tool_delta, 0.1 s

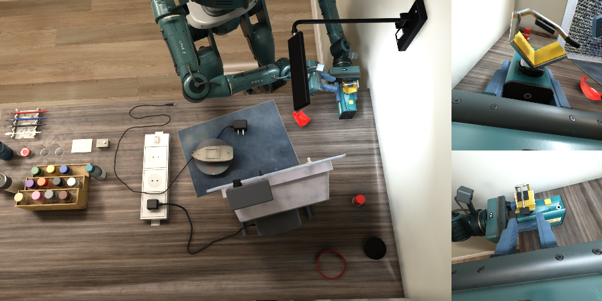R 292 1154 629, 83 55 1, 2 0 -100, 30. L 361 1237 613, 2 5 -100, -100 0 -2, 50. Base. Camera 2039, -7 94 32, 100 7 0

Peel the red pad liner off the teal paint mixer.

R500501502500500500500 L478498500500500499490 B500500500
